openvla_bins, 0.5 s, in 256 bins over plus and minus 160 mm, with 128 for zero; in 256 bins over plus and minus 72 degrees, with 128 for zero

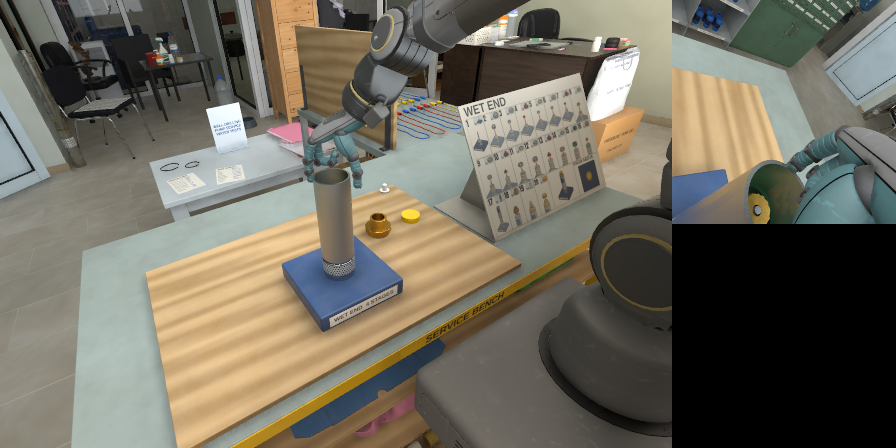R -4 -71 562, 9 83 55, -91 -16 39, 47, tips 12 -1 104, 13 80 105, 6 37 62. Base. Camera 1273, -7 -83 -56

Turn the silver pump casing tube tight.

127 128 128 120 42 71 146 128 128 128 128 128 128 128 128 128 128 128 128
